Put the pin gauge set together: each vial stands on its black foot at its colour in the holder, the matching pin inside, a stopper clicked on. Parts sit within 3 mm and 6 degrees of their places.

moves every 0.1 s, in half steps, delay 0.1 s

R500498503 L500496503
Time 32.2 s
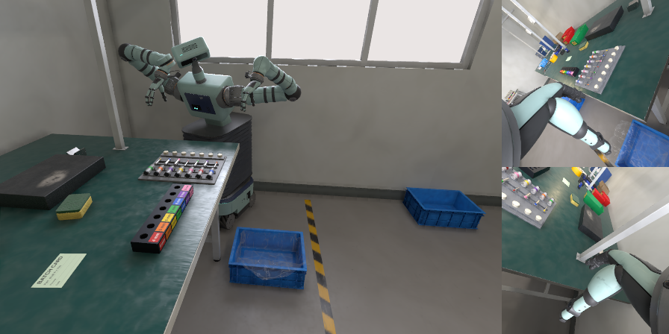C526 R386578594500600503448503415081t513490603i518589604m503590605e334524652 L500575564500600500549500587080t513510603i518411604m503410605e559569625

B500503502
B499512508
B497524517
B495536525
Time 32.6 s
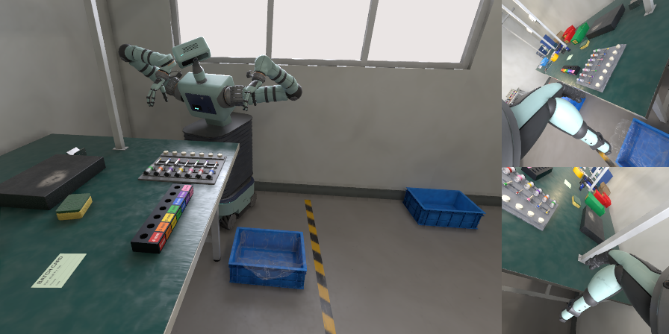C526 R389578592500600503450503414081t513490603i518589604m503590605e337524649 L504574564501600500547500588080t513510603i518411604m503410605e562569626

R512494499 B494545531
B493553537
B492559541
B491562543
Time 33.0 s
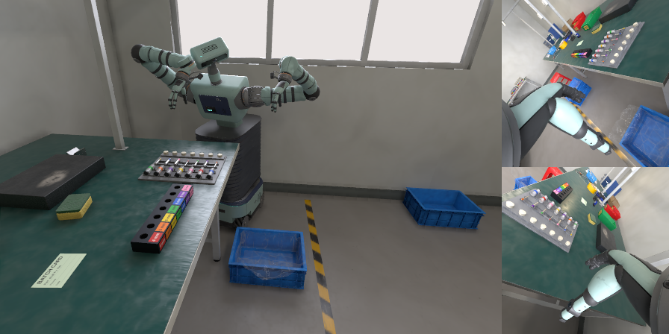C526 R421578578499600503459503409081t513490603i518589604m503590605e359524633 L538575563500600500538500592080t513510603i518411604m503410605e586569630

B491562544
B491561543
B492558541
B493552537
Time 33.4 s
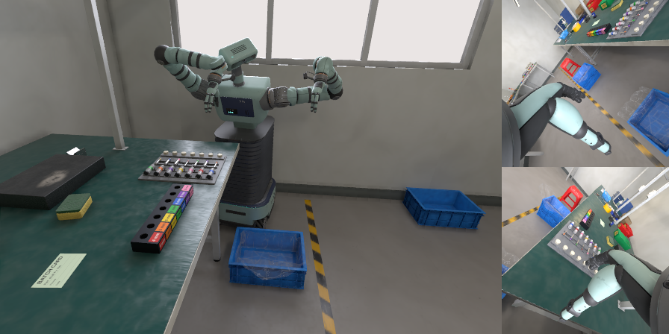C526 R463578567499600503471503404081t513490603i518589604m503590605e394524612 L581575566500600500526500597080t513510603i518411604m503410605e619569640

B494544530
B495534523
B497523516
B499511508
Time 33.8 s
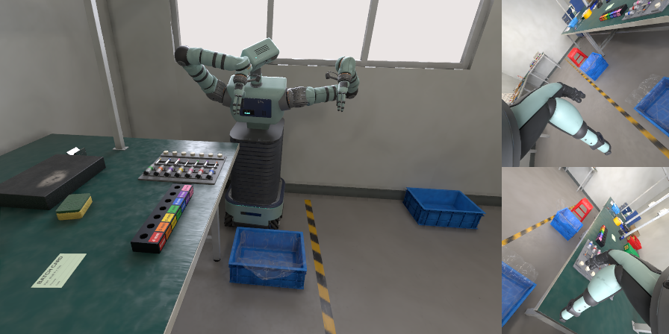C526 R491578562498600503479503402081t513490603i518589604m503590605e421524601 L609575572499600500517500599080t513510603i518411604m503410605e642569649

B500505502
B500507499
B500515498
B500524498
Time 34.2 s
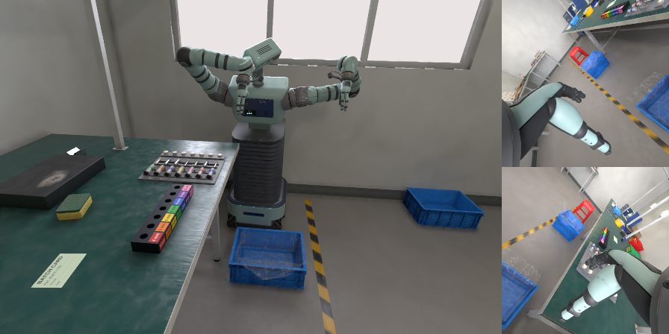C526 R494578561499600503480503402081t513490603i518589604m503590605e426524599 L611575572501600500517500599080t513510603i518411604m503410605e647569650

B500531498
B500538498
B500544497
B501550496
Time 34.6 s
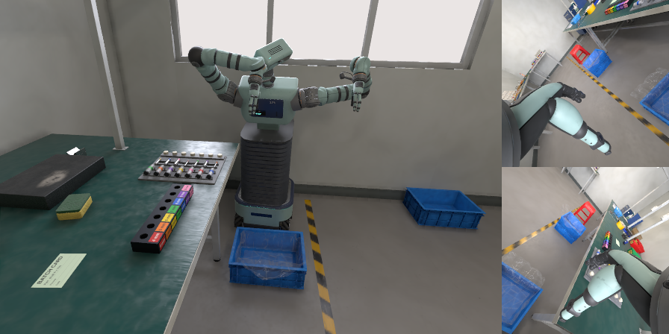C526 R509578559499600503480503402081t513490603i518589604m503590605e439524597 L626575569500600500517500599080t513510603i518411604m503410605e660569648

B501555496
B500559497
B500563496
B500566496
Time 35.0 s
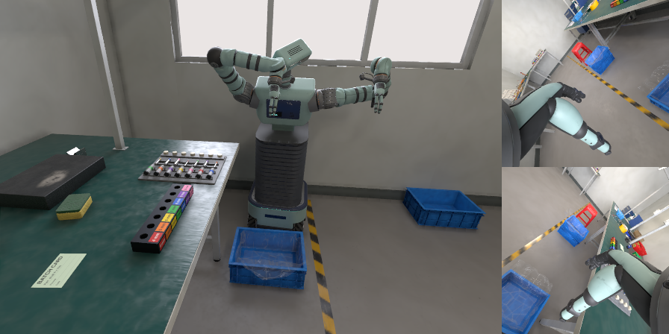C526 R532578555499600503478503402081t513490603i518589604m503590605e462524594 L650575564500600500518500598080t513510603i518411604m503410605e683569642

B500568496
B501570496
B501571495
B500570495
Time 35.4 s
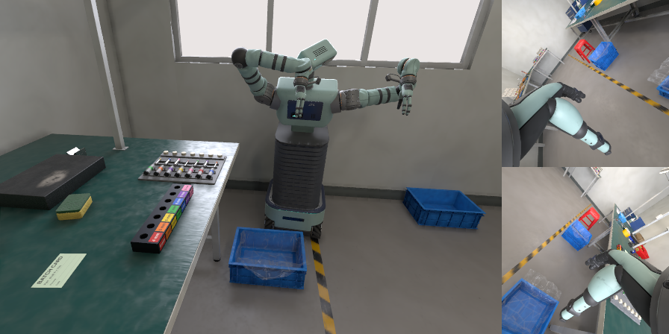C526 R561578549499600503477503403081t513490603i518589604m503590605e490524589 L678575557500600500520500598080t513510603i518411604m503410605e712569634

B500569495
B501567496
B501564496
B500561496
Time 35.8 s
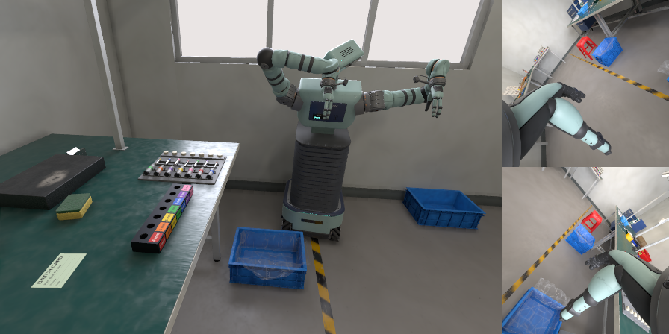C526 R589578544498600503476503403081t513490603i518589604m503590605e519524584 L706575549500600500521500598080t513510603i518411604m503410605e742569626

B500557496
B500552497
B500546497
B500539497
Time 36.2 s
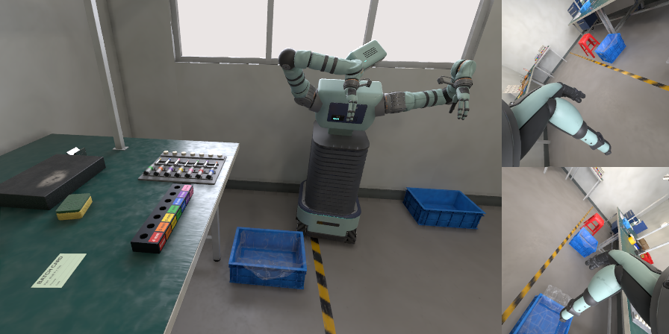C526 R612578539498600503475503403081t513490603i518589604m503590605e543524580 L729575543500600500522500598080t513510603i518411604m503410605e766569619

B501533498
B501526499
B500519499
B499511499
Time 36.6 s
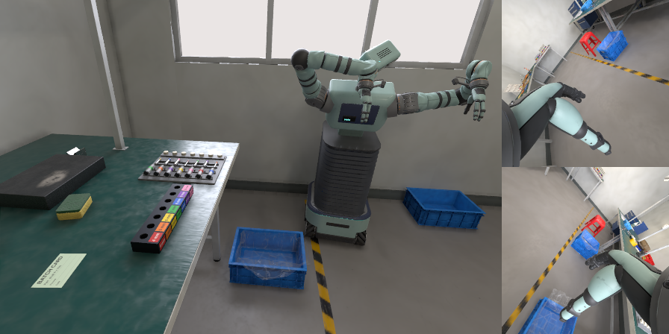C526 R624578535499600503474503403081t513490603i518589604m503590605e557524577 L742575539500600500523500597080t513510603i518411604m503410605e781569615

B500505499
B502503498
B505504496
B509508492
